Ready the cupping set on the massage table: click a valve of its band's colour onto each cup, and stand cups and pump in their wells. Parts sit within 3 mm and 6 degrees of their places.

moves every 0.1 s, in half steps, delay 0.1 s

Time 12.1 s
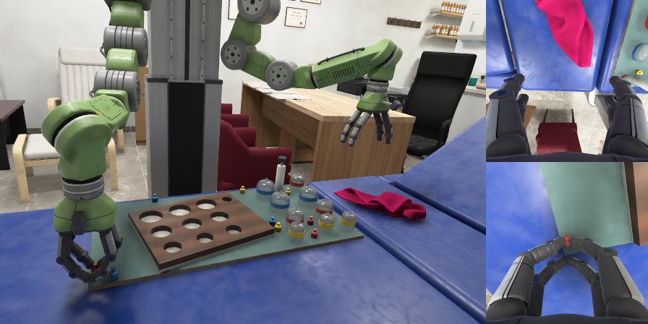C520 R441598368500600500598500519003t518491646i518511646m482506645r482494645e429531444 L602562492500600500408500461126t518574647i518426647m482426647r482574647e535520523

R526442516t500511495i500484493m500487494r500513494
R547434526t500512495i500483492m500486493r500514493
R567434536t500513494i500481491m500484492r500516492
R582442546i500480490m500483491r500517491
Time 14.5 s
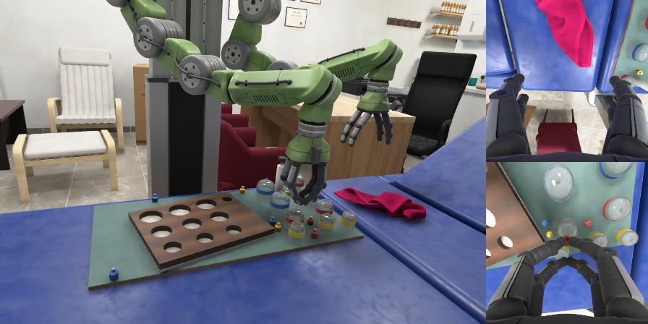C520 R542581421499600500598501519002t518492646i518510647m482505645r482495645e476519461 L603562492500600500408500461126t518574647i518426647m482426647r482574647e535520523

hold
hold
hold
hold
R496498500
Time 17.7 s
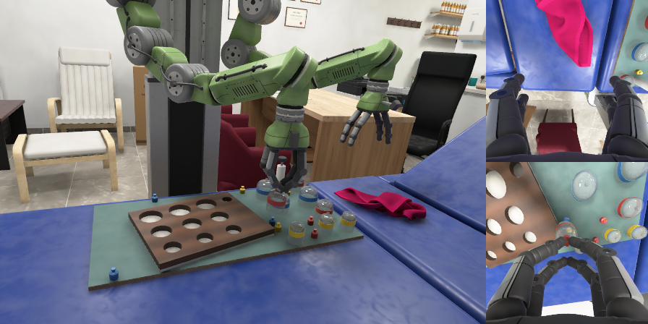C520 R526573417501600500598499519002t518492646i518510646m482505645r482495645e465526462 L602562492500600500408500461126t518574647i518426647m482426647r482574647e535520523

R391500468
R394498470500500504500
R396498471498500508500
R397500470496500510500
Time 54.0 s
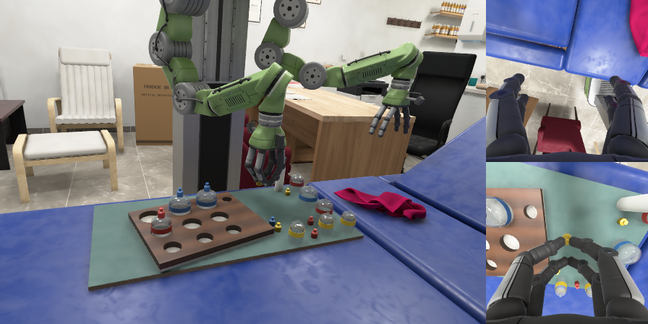C520 R523582444500600501580500560004t519491646i518510646m482507646r482496646e465540495 L637562530500600500416500446126t518574647i518426647m482426647r482574647e565520549

R553490406498470499500t500512494i500482492m500482491r500518490
R553496406498470499500
R553498406498470499500
R550500414498472499500
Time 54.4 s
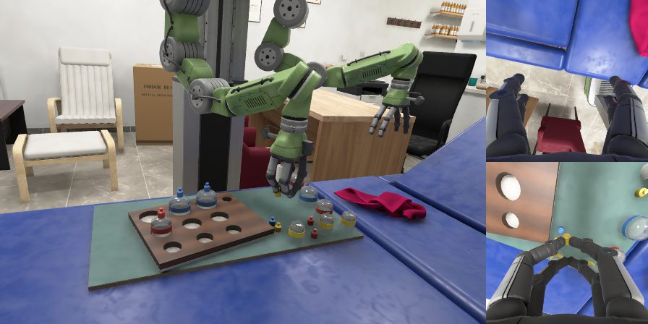C520 R534580424499600501566500575003t519491646i518510646m482507646r482496646e480535479 L637562530500600500416500446126t518574647i518426647m482426647r482574647e565520549

R545502422497474498500
R534508441497480498500
R521514461499488497500
R510512483499494497500
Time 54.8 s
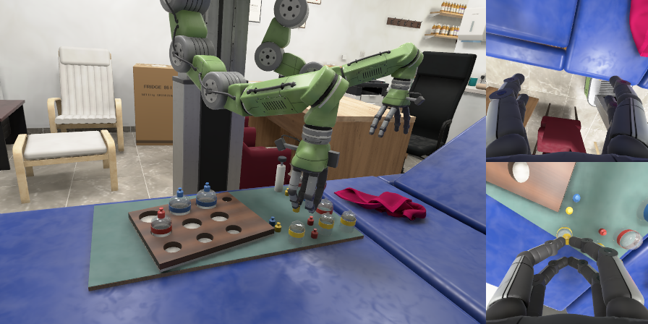C520 R543581409499600500552500585003t519491646i518510646m482507646r482496646e490529466 L637562530500600500416500446126t518574647i518426647m482426647r482574647e565520549

hold
hold
R497500501498500499500
hold
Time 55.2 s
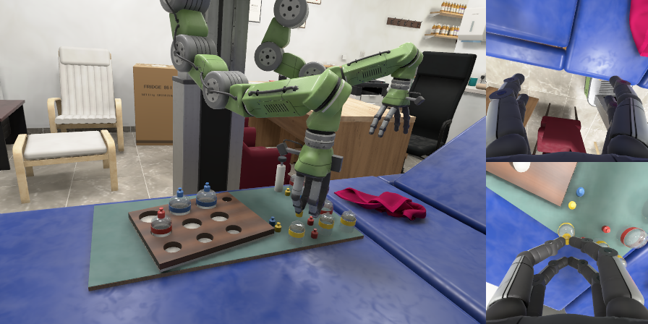C520 R544582408500600500551500586003t519491646i518510646m482507646r482496646e491528464 L637562530500600500416500446126t518574647i518426647m482426647r482574647e565520549

hold
R497504501503500499500
R497510501504500498500
R497512501
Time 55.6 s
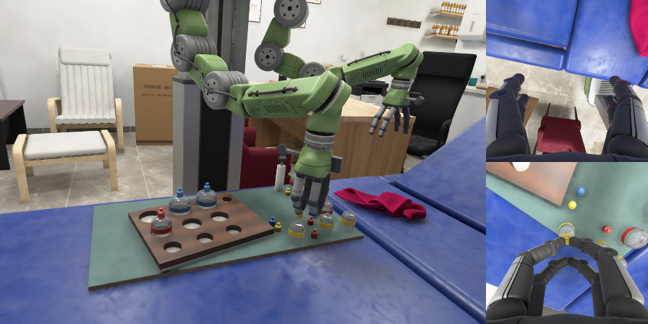C520 R544583408500600501551499586003t519491646i518510646m482507646r482496646e491528464 L637562530500600500416500446126t518574647i518426647m482426647r482574647e565520549

R497514501
R497514501
R496516502
R495520501
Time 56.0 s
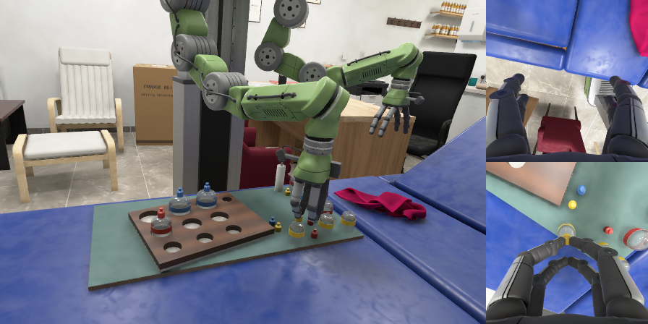C520 R544586408501600502551498586003t519491645i518510646m482507646r482496646e491529464 L637562530500600500416500446126t518574647i518426647m482426647r482574647e565520549

R493524503
R492530505
R492534505
R492534505
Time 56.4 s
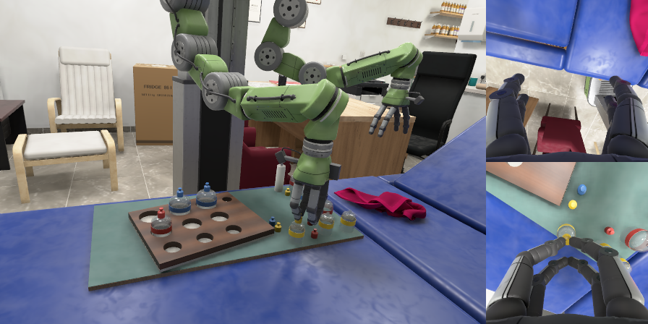C520 R543587408501600501551498586003t519491645i518510645m482507646r482496646e491529464 L637562530500600500416500446126t518574647i518426647m482426647r482574647e565520549

Rt500509497i500486495m500486494r500515493
Ri500487495m500487494r500514493
Ri500486495m500485493r500515493
R492522505t500511496i500484494m500484492r500516492
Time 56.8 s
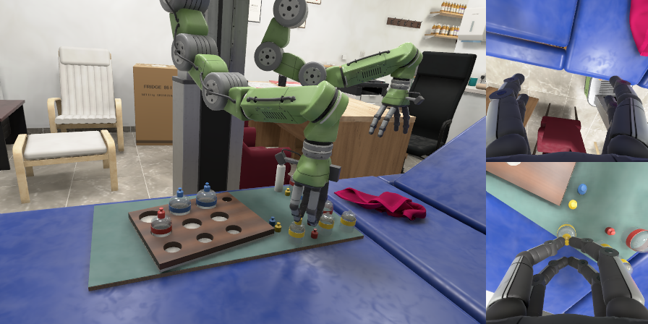C520 R544588408501600501551498586003t519491645i518510645m482507646r482496646e491529464 L637562530500600500416500446126t518574647i518426647m482426647r482574647e565520549

R491504506i500483493m500483491r500518490
R490480505t500512495i500482493m500482491
R483448501497496501500
R471422494496490500500
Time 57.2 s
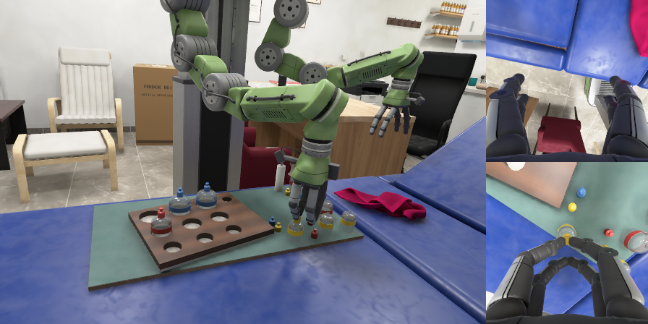C520 R543585408501600502551498586003t519491646i518510646m482507646r482496646e491529464 L637562529500600500416500446126t518574647i518426647m482426647r482574647e565521549

R442444488497480501500
R415476481499470502500
R398498475501464503500
R397500472502462501500
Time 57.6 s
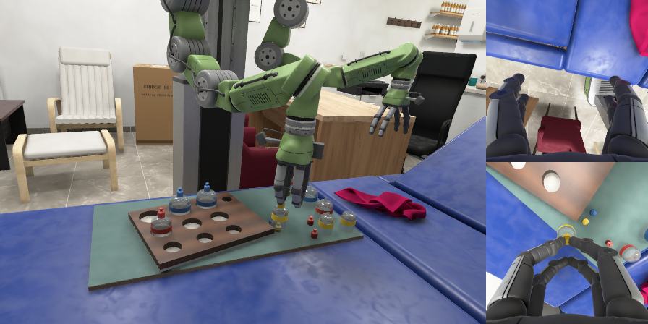C520 R530576405500600500536500593003t519491646i518510646m482507646r482496646e485528465 L637562530500600500416500446126t518574647i518426647m482426647r482574647e565520549

R400500472500464504500
R402500475499464506500
R402500475498464508500
R401500477498462511500
